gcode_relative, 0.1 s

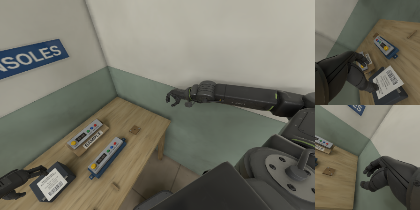R 468 -271 1077, 22 23 -95, 92 26 28, 20, tips 12 23 104, 20 56 106, 5 56 105, -9 34 56, -18 33 50. L 385 358 984, 18 5 -98, -61 79 -7, 60, tips 12 -3 104, 20 -76 105, 5 -76 105, -9 -34 56, -18 -33 50. Base. Head -25 45. Camera 126 -34 1472, 64 -30 -71, -42 -91 0

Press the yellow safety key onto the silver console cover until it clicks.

M2
